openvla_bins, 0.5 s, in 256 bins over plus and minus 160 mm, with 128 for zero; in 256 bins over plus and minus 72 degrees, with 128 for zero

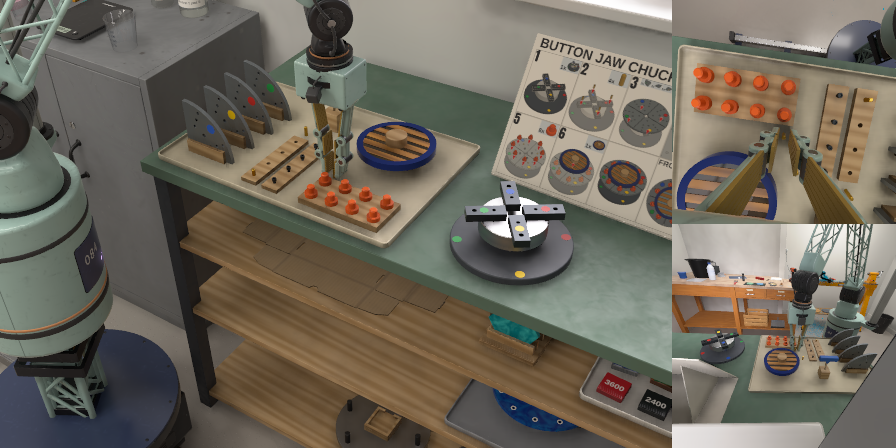R -4 -127 1748, 3 78 62, -83 -33 45, 20. Base. Camera 1025, -4 -78 -62

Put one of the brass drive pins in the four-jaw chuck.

128 128 128 128 128 128 3 128 128 128
